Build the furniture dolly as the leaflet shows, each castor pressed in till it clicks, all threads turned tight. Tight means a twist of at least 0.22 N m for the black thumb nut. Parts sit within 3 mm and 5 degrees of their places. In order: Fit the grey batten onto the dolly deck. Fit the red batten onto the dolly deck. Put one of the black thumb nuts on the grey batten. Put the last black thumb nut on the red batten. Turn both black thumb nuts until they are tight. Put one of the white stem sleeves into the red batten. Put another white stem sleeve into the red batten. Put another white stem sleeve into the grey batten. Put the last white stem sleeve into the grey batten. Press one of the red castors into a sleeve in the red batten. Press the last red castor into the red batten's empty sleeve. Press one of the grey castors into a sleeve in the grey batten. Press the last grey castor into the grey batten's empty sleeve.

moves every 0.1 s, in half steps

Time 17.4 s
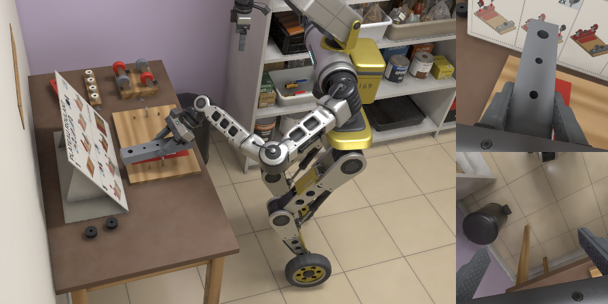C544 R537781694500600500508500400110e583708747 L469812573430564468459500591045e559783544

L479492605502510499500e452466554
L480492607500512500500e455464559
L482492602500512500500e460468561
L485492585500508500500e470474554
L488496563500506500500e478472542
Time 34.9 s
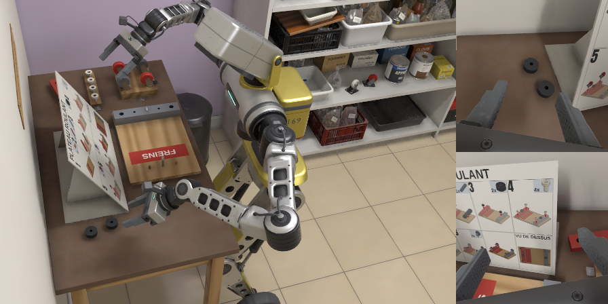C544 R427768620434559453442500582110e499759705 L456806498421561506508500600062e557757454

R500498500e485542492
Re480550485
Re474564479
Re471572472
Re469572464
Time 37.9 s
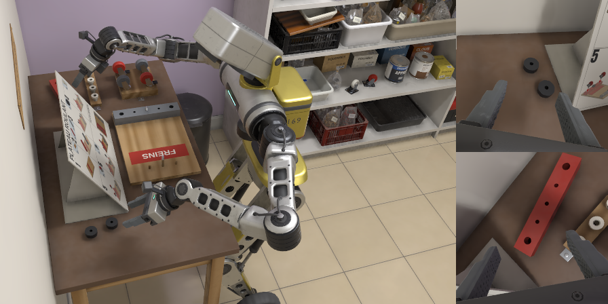C544 R397798640449586505534515593079e473786679 L456806498421561506508500600062e557757454

R464538522497532484500e475490474
R464538522497532484497e474488473
R464538522497534484500e473484471
R465536523497534484496e472480469
R466534521497534484500e471482463
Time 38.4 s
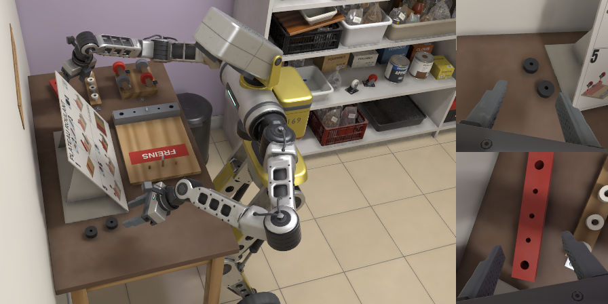C544 R387808646467593516563509577072e465782671 L456806498421561506508500600062e557757454

R466536521497534484497e470484455
R466536521497534484500e468476451
R466534521498532486500e469468448
R471528518498526487500
R479522512498520490500
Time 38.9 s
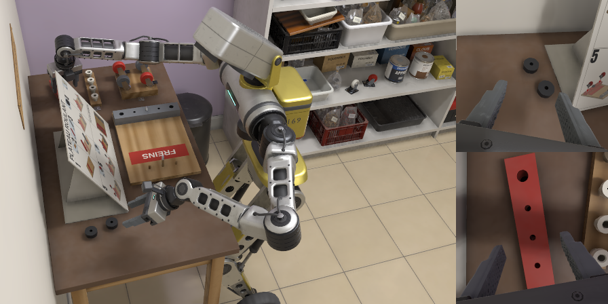C544 R379816650484597520582502557069e457775658 L456806498421561506508500600062e557757454

R490512507500512496500
R497504504500504500497
hold
hold
hold
hold
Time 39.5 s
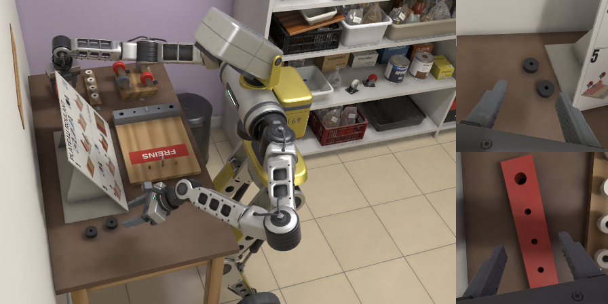C544 R378818651487597520585500553066e455773654 L456806498421561506508500600062e557757454

R502516499
R502534499
R500542500
R499542498500502500500
R499538498
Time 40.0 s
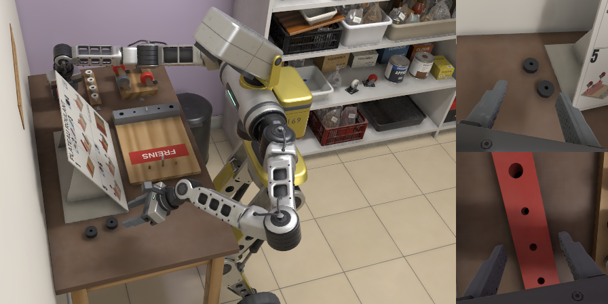C544 R378827651487597520585500552066e456776653 L456806498421561506508500600062e557757454

R500532500
R501524502
R500516500
R500508500
hold
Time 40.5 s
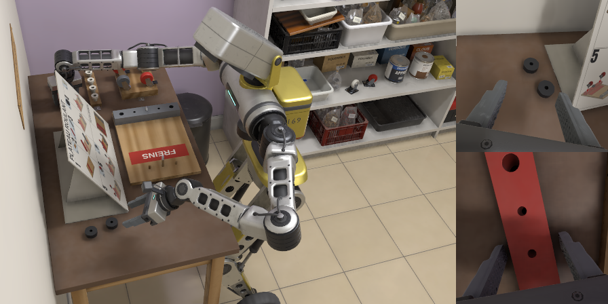C544 R378831651487597520585500552066e456778652 L456806498421561506508500600062e557757454

hold
R500500500500500500460
R500500500500500500460
R500500500500500500460
hold
hold
R500500500500500500460
R500500500500500500490
R500500500500500500490
R500500500500500500490
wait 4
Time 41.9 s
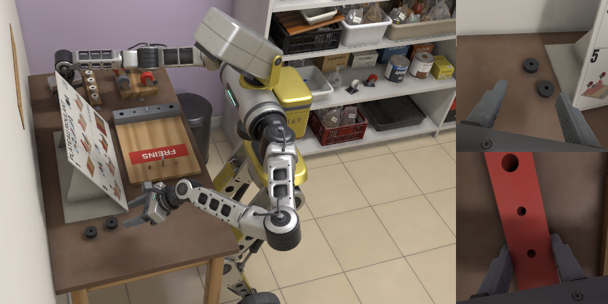C544 R378831651487597520585500552044e456778653 L456806498421561506508500600062e557757454

R509474500500498500500
R521446499500496500500
R541428498500492500500
R563422497500488500500
R576420497500484500500e533492579
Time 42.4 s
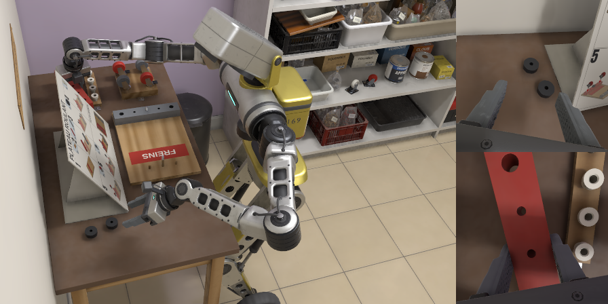C544 R388816650485597520581501559044e461779665 L455806498421561506508500600062e557757454

R581420497499484498500e534476577
R583424494499482498500e532460571
R585426488499480498500e532446567
R587432479501476497500e532444558
R587440468499470498500e528448544
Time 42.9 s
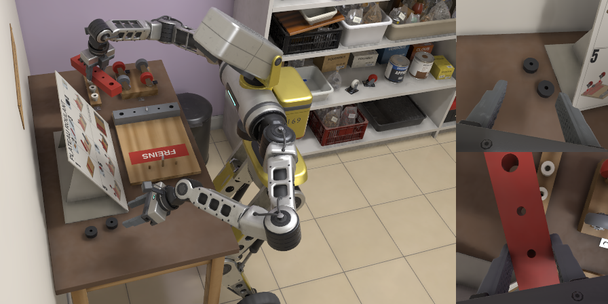C544 R411796647482597517568500573044e470769683 L456806498421561506508500600062e557757454

R583452456499466498500e521458530
R579462447499464498500e513464518
R570476438499462498500e503474505
R561486433499460498500e497482499
R559496428499460498500e489484490
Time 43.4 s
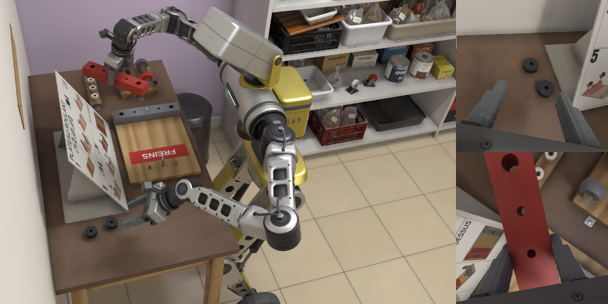C544 R430789632478597510539500592044e473760688 L455806498421561506508500600062e557757454

R562502420500462500500e479490479
R563510413500464500500e470488470
R563514408499466498500e464488457
R562518406497468499500e460492448
R562522406498470501500e456492439
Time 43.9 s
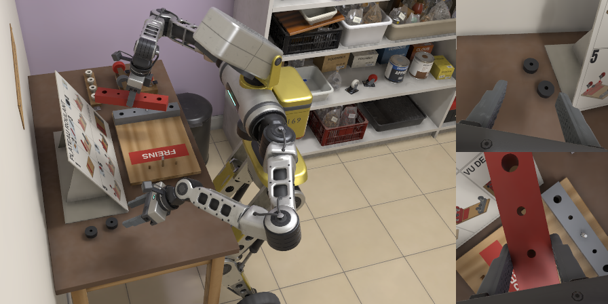C544 R447793608476597502508500600044e465757678 L456806498421561506508500600062e557757454

R560526407500474500500e455498428
R558528408499478498500e456500417
R558532408499478498500e462490414
R558532408500480500500e465492404
R558532408500480500500e471502397
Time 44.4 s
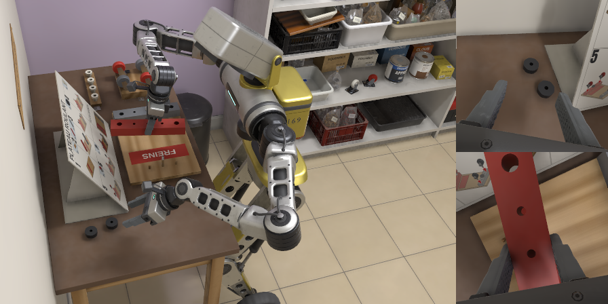C544 R463802583476597498487499599044e454756655 L456806498421561506508500600062e557757455

R556534409500480500500e481512394
R557532411497480499500e491516393
R556532412497482499500e499520396
R548528424500484500500e503516412
R537520443500488500500e509510430
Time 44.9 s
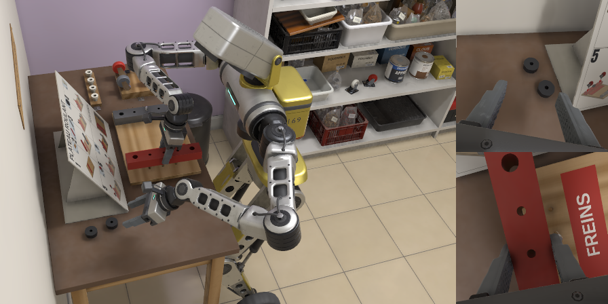C544 R477810561477597494471499596044e451760627 L456806498421562506508500600062e556757455

R520510468e506504462
R506502488498498501500
hold
hold
R493498523
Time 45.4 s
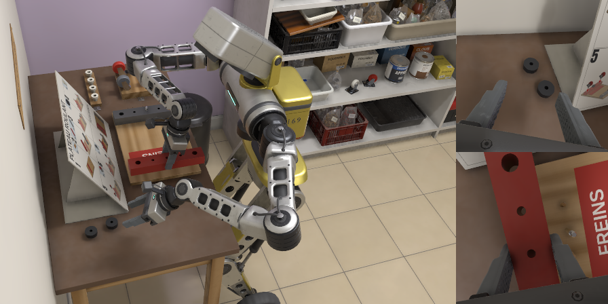C544 R479811558477597492469500595044e452760622 L456806498421561506508500600062e557757455

R486500544
R482500555
R483500552
R488504539
R492508526500502500500
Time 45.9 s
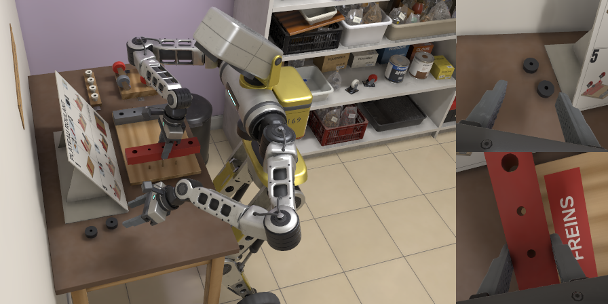C544 R475812571477597492469500595044e451761637 L456806498421561506508500600062e557757454

R495510513
R498510505
R500512500
R500512500
R500514500
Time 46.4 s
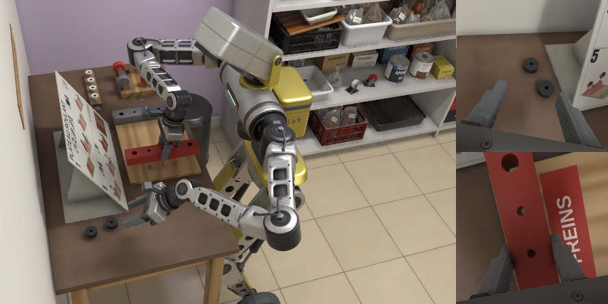C544 R474815572477597492470500595044e451763639 L456806498421561506508500600062e557757454

R500518500
R500526500
R499536498
R499536498
R499502498
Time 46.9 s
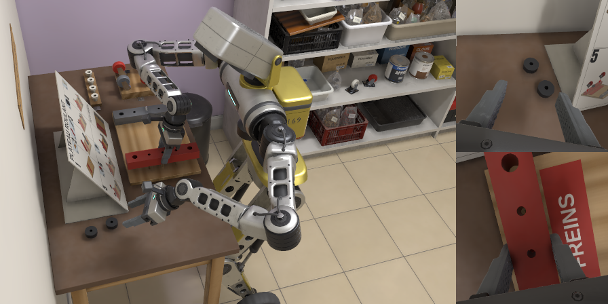C544 R474819572477597492470500595044e451765639 L456806498421561506508500600062e557757454

hold
hold
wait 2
R500482500
R502468499
R505464487
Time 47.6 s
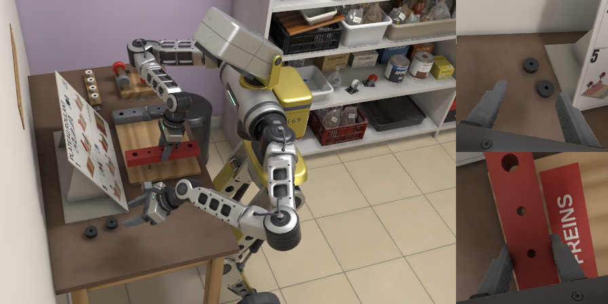C544 R474816572477597492470500595044e451764639 L455806498421561506508500600062e557757454

R509468472
R513478454502498499500
R519488442
R518494449
R512494465
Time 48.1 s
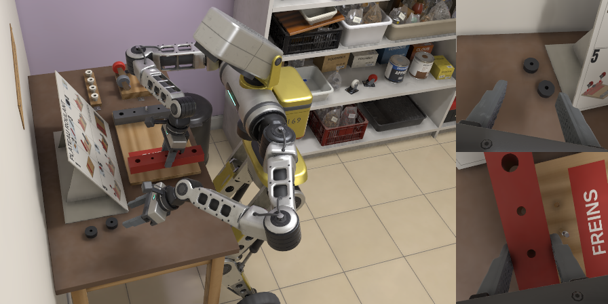C544 R478811560477597493469499595044e452761625 L456806498421561506508500600062e557757454

R505496482
hold
hold
hold
R495500522
R487500544
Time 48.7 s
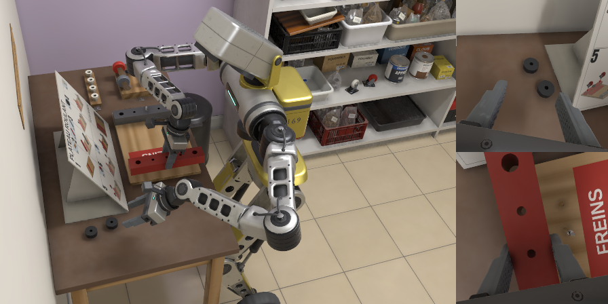C544 R478811559477597493469500595044e452761624 L456806498421561506508500600062e557757454

R482500555498502501500
R482500551
R488504539
R492506526
R495510513
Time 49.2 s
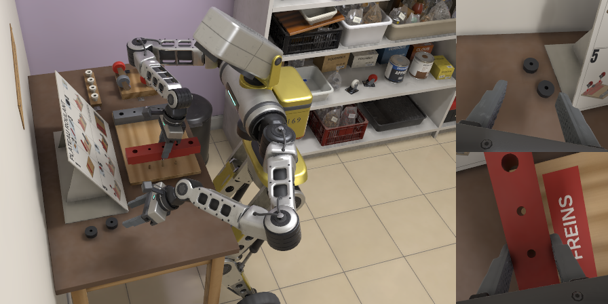C544 R475812571477597492470500595044e451762638 L456806498421561506508500600062e557757454

R498512505
R500512500
R500512500
R500514500
R500518500
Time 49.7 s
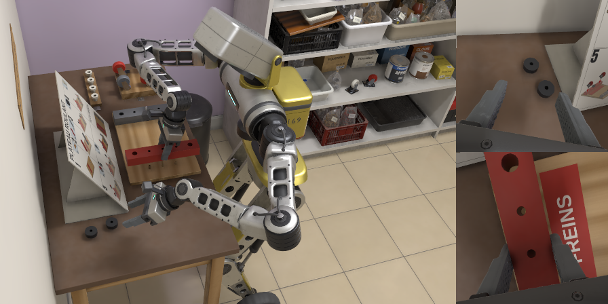C544 R474815572477597492470500595044e451764639 L456806498421561506508500600062e557757454

R500526500
R500534500
R500536500
R500536500
R500530500
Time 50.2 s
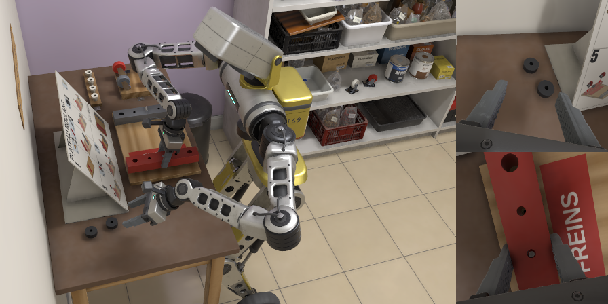C544 R474825572477597492470500595044e452769639 L456806498421561506508500600062e557757454

R500524500
hold
hold
hold
R501502502500500500518 L494506505500508500500
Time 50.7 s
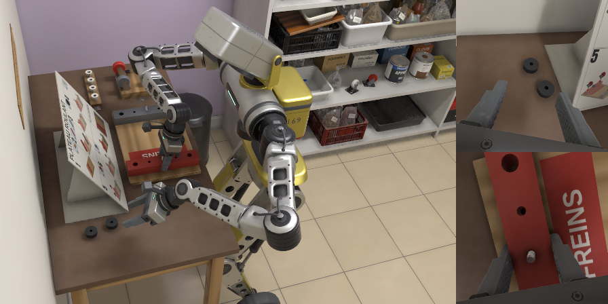C544 R474828572477597492470500595044e452771639 L456806498421561506508500600062e557757454

R500498500e498494501 L484514512499518498500
R500476500e496480500 L477522517499526498500
R493450503e494468507 L473526522499532498497
R468438522496496506500e497458541 L474528524499536498500
R441440539492490515500 L472526524499536498500
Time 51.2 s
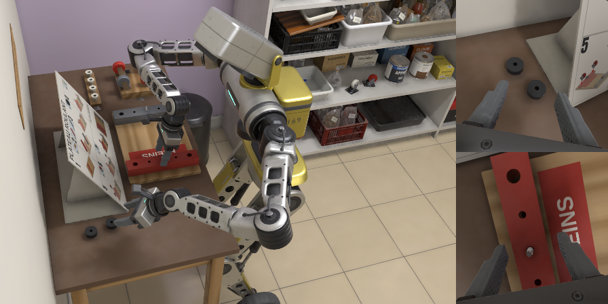C544 R473821572476597492469500595062e452765643 L450811503425563522529500596059e550756455

R430452549491488518500 L473524522499532498500
R429466551491490518500 L475522518499530498500
R429472556490488520500 L476524516499530498500
R429472565488486521500 L475524518497532499497
R432472572487486524500 L478522519500530500500
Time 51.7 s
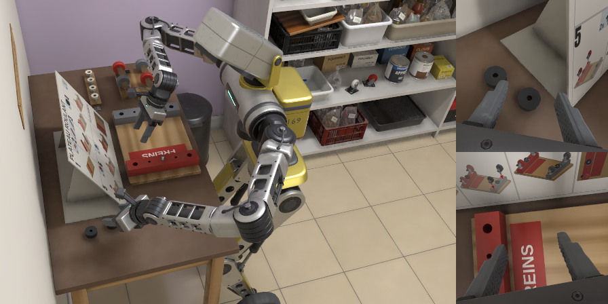C544 R452809588460589478457503590062e460759671 L442818508438564544558500581056e538755457

R435472577487486524500 L484518517500526500500
R442474583488484526500 L490512511500518500500
R448474591486484527500 L496504506
R459476595486484527500 L499500503
R466478596486484527500
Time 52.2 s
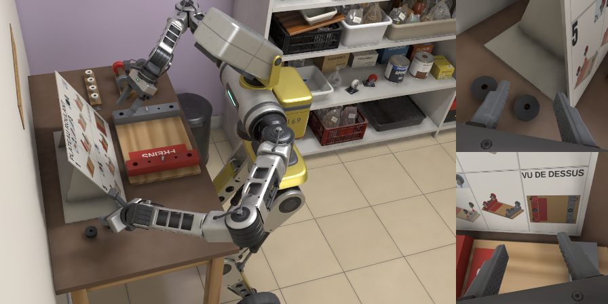C544 R438802611445574460444503583062e491758701 L440821511444564552568500573056e534761459

R473482588487486524500
R479486572490490520500
R487490546495492513500
R494496520498496505500
hold
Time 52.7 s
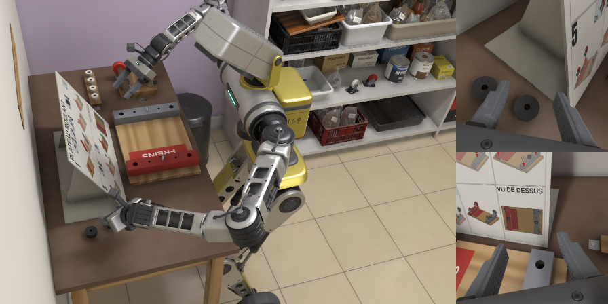C544 R433799627439562450436500577062e513755709 L440821511444564552568500573056e534761459

hold
hold
L500518500
L502536499
L502540499
